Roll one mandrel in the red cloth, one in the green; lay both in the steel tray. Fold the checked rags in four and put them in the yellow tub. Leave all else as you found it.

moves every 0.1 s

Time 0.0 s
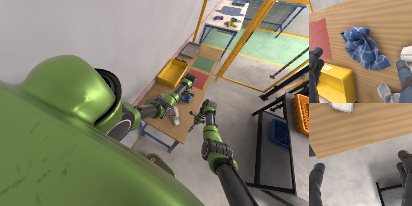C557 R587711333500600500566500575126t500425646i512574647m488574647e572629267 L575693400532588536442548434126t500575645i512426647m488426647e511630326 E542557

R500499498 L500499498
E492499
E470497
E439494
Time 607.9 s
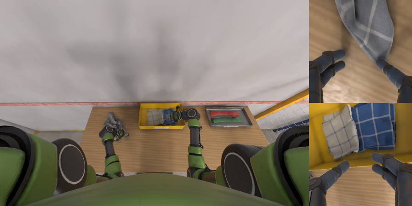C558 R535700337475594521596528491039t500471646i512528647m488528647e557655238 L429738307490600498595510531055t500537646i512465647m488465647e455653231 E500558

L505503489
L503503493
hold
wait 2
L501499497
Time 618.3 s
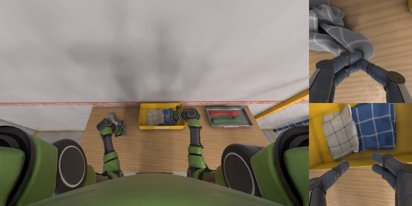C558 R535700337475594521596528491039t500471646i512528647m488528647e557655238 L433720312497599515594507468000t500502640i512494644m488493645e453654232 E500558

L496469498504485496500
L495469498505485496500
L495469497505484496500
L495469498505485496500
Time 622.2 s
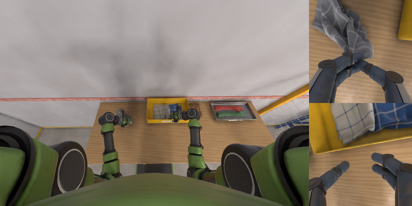C558 R535700337475594521596527491039t500471646i512528647m488528647e556655237 L446700327500597524600500503000t500498639i512498643m488496644e450654230 E500558

L515500513 B489513500
L515500513 B489513500
L515499512 B489513500
L516499512 B489513500
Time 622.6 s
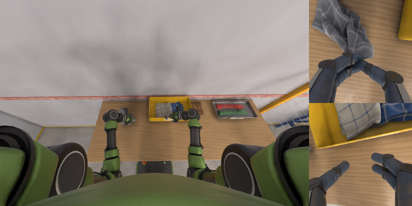C558 R535700337475594521596527491039t500471646i512528647m488528647e557655238 L452700332500597524600500503000t500498639i512498643m488496644e449654234 E500558

L516499513 B489513499
L516499513 B489513499
L517499514 B488513500
L517499514 B488513500
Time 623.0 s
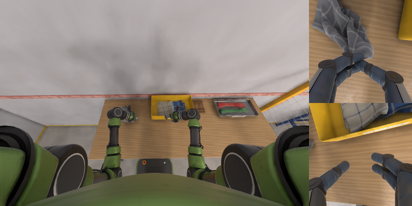C558 R535700337475594521596527491039t500471646i512528647m488528647e557654237 L458700337500597524600499503000t500498639i512498643m488496644e448655238 E500558

L516500513 B489513499
L516499513 B489513499
L516499514 B489513500
L516500513 B489513500
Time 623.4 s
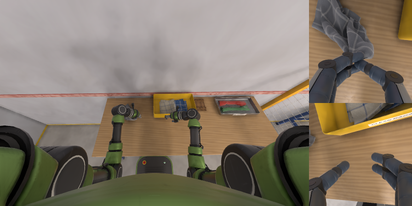C558 R535700337475594521596527491039t500471646i512528647m488528647e557655237 L464700342500597524600500503000t500498639i512498643m488496644e447655243 E500558

L516499513501499499500 B489513500
L515499512 B489512500
L515499512 B489512500
L515499513 B489512499
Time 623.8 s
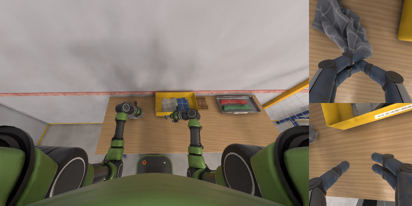C558 R535700337475594521596527491039t500471646i512528647m488528647e557654237 L469700347500597524600499504000t500498639i512498643m488496644e447655247 E500558

L515500512 B490512499
L515499512 B490512500
L514499512 B490512500
L514499511t500512507i500494504m500494504 B490511500
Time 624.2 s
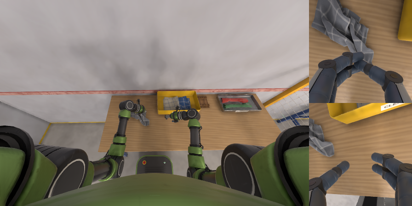C558 R535700337475594521596527491039t500471646i512528647m488528647e557655237 L474700352500597524600499504000t500498639i512498643m488497643e448655252 E500558

L513499510500500500500t500508507i500498504m500498504 B491510499
L513500510i500497502m500498502 B491510499
L513499511t500494497i500508496m500508496 B491510500
L512499510t500481489i500518491m500517491 B492510500
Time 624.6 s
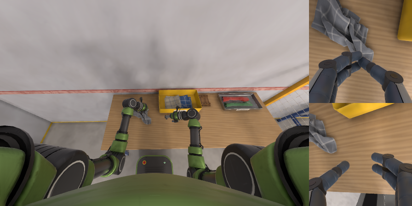C558 R535700337475594521596527491039t500471646i512528647m488528647e556655237 L478700355500597524600499504000t500504645i512495647m488494647e448654256 E500558

L497499496t500487493i500512495m500512495 B503497500
Lt500495498i500506498m500505498
Lt500503501i500499500m500499500
hold
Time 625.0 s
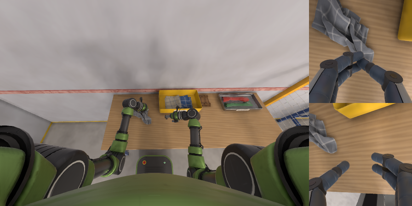C558 R535700337475594521596528491039t500471646i512528647m488528647e556654237 L478700355500597524600499504000t500503644i512497646m488496646e448654255 E500558

hold
Lm500501500
Li500501500
hold
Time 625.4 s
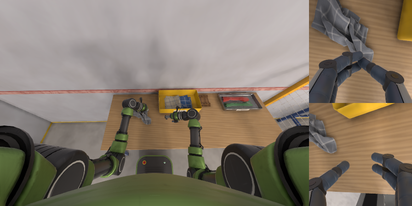C558 R535700337475594521596527491039t500471646i512528647m488528647e557655238 L478700355500597524600499504000t500504644i512496646m488496646e449654256 E500558

hold
hold
hold
hold
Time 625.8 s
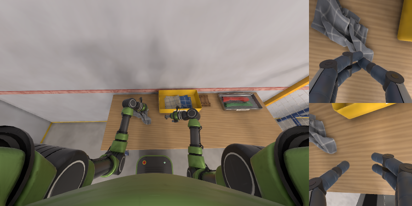C558 R535700337475594521596528491039t500471646i512528647m488528647e556654237 L478700355500597524600499504000t500504644i512496646m488496646e448654255 E500558

hold
hold
hold
L494500499
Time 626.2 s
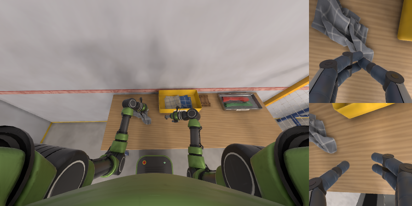C558 R535700337475594521596527491039t500471646i512528647m488528647e557655237 L478700355500597524600499504000t500504644i512496646m488496646e449654256 E500558

L488501500500501500500
L479501499500502500500t500502501i500499500m500499500
L471502499500503501500t500505501i500496500m500496500
L464502499500503501500t500511502i500489501m500490501
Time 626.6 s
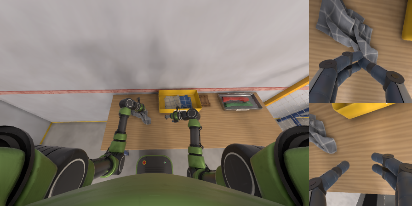C558 R535700337475594521596528491039t500471646i512528647m488528647e556654237 L472700355500597524600499502000t500506644i512495646m488495646e448654255 E500558

L460502500500503501500t500506502i500494501m500494501
L458502500500503501500t500510501i500490501m500490501
L457502500500503501500t500504500i500496500m500496500
L457503500500504502500t500508500i500492500m500492500
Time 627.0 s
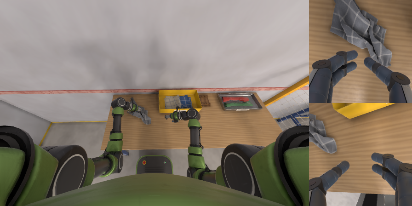C558 R535700337475594521596528491039t500471646i512528647m488528647e557654237 L458701355501597524600500498014t500516646i512485647m488485647e446654256 E500558

L458503500500504502500t500502500i500497500m500497500
L458502500500504502500t500507500i500493500m500492500
L458502500500503501500t500503500i500497500m500497500
L457502500500503501500t500508500i500492500m500492500
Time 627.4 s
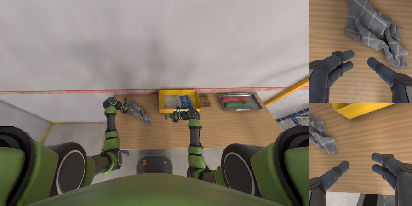C558 R535700337475594521596528491039t500471646i512528647m488528647e557654237 L443702356500597524600501494026t500522646i512480647m488479647e444654259 E500558

L457503500500503501500t500503500i500497500m500497500
L457502500500503502500t500507500i500493500m500493500
L458503500500504502500t500503500i500497500m500497500
L458502500500504502500t500507500i500493500m500493500
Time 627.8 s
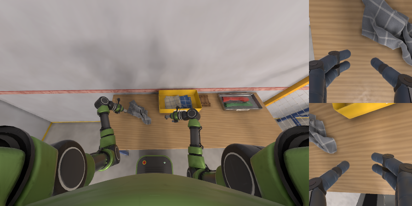C558 R535700337475594521596528491039t500471646i512528647m488528647e557654237 L428704356500597525599502490038t500528646i512474647m488473647e441653263 E500558

L458502500500504501500t500503500i500497500m500497500
L460502500499503501500t500506500i500493500m500493500
L464502499499503501500t500503500i500497500m500497500
L471501499t500505500i500495500m500495500
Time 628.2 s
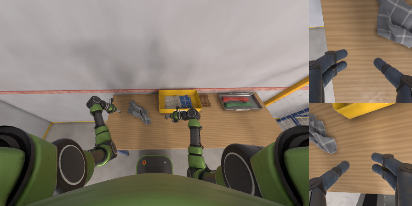C558 R535700337475594521596528491039t500471646i512528647m488528647e557654237 L415704356501597524599503486047t500533646i512469647m488468647e436651268 E500558

L479501499500501501500
L488500499
hold
hold
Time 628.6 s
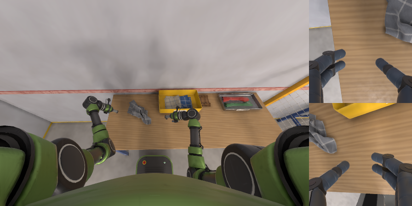C558 R535700337475594521596527491039t500471646i512528647m488528647e557654237 L408705356500597524599504484054t500536646i512465647m488465647e433651270 E500558

hold
hold
hold
L508499498500501501500
L517500497499502501500
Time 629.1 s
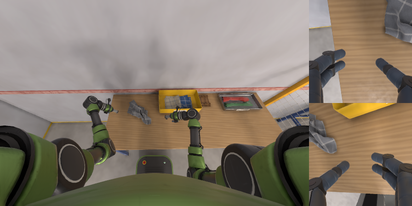C558 R535700337475594521596527491039t500471646i512528647m488528647e557654237 L409705356500597524599504484055t500537646i512465647m488465647e434651270 E500558

L529501496499504501500
L538502495498505501500i500499500m500499500
L546504494498506501500
L551506494497506501500
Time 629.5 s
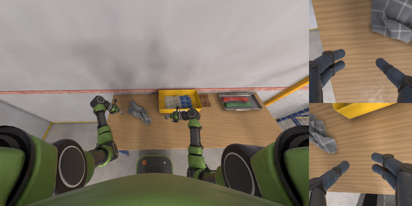C558 R535700337475594521596527491039t500471646i512528647m488528647e557654237 L423706355500598521597505478055t500537646i512465647m488464647e438652267 E500558

L553509494497507501500
L553510494497507501500t500501500i500499500m500499500
L552512494497507500500
L552513494497507500500
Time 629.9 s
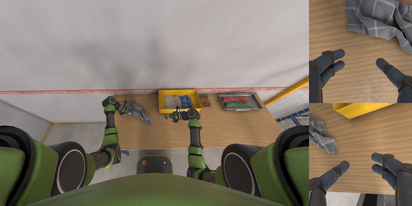C558 R535700337475594521596527491039t500471646i512528647m488528647e557654237 L441710353500598518595506470056t500537646i512464647m488464647e443653264 E500558

L551514494497507501500
L551515494497507501500t500501500
L550516495497507501500
L549517495497507501500
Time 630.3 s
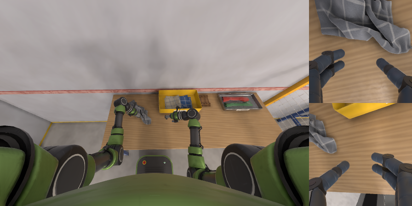C558 R535700337475594521596527491039t500471646i512528647m488528647e557654237 L458716351499599514592506462057t500538646i512464647m488464647e446653264 E500558

L548519495496507501500
L547522496495507501500
L544523496495506501500
L539524497495506501500
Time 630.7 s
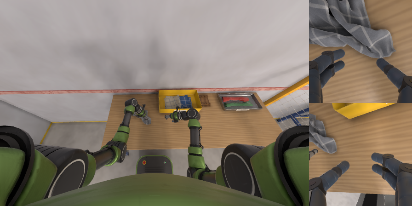C558 R535700337475594521596527491039t500471646i512528647m488528647e557654237 L474724350498600508589505454057t500538646i512464647m488464647e449652269 E500558

L531520497496505501500
L523515497497504501500
L514508498
hold
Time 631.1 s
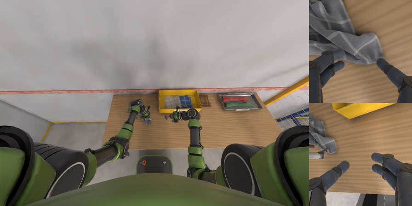C558 R535700337475594521596528491039t500471646i512528647m488528647e556654237 L482729349497600504587505450057t500538646i512464647m488464647e452651273 E500558

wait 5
L499500499
hold
hold
L499501499500499500500
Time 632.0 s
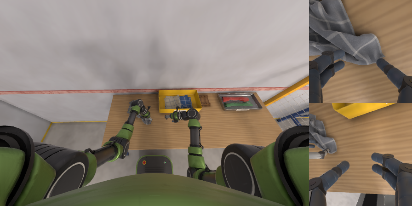C558 R535700337475594521596528491039t500471646i512528647m488528647e556654237 L482729350497600505587505450057t500538646i512464647m488464647e452650273 E500558

L499503498500498500500
L498506498499497500500
L498508497498496500500
L498510497498495500500
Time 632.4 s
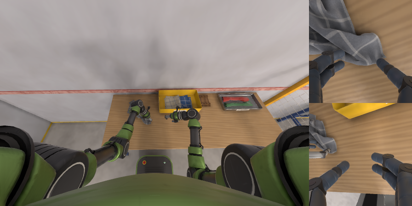C558 R535700337475594521596528491039t500471646i512528647m488528647e556654237 L481731349497600503588504453057t500538646i512464647m488464647e452650274 E500558

L499512498499495500500
L499513498
L500513499
L500512499
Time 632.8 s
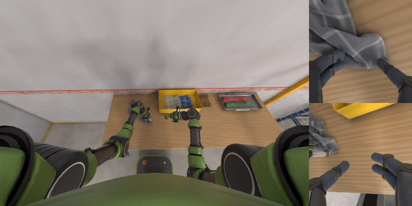C558 R535700337475594521596528491039t500471646i512528647m488528647e557654237 L481735349497600502590504457057t500538646i512464647m488464647e452650275 E500558

L500511499
L500509499500500500500
L500506499
L500504499
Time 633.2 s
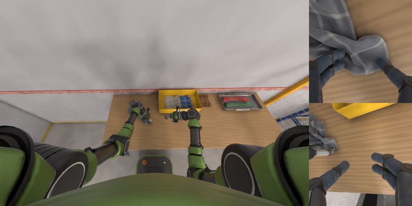C558 R535700337475594521596528491039t500471646i512528647m488528647e556654237 L481738349497600502590503457057t500538646i512464647m488464647e453649277 E500558

hold
Lt500501500
hold
Lm500499500
hold
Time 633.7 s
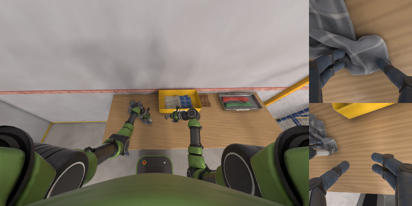C558 R535700337475594521596528491039t500471646i512528647m488528647e557655238 L481739349498600501590503457057t500537645i512464647m488463647e453649278 E500558

Lt500498500i500502499m500502499
L500503498t500494499i500505499m500505499
L501503498t500487498i500510498m500510498
L501503498t500479495i500516497m500516497
L501502498t500475493i500520496m500520496
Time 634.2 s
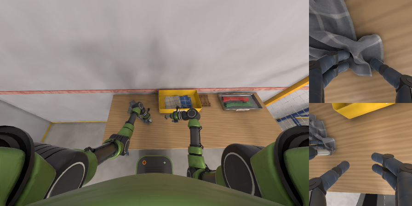C558 R535700337475594521596528491039t500471646i512528647m488528647e556654237 L482739349497600502590503457030t500522642i512476644m488475644e453649277 E500558

L501501497t500484496i500515497m500514498
L502500497t500494499i500507499m500507499
Lt500507504i500496502m500496502
L502499498t500515506i500489504m500490504
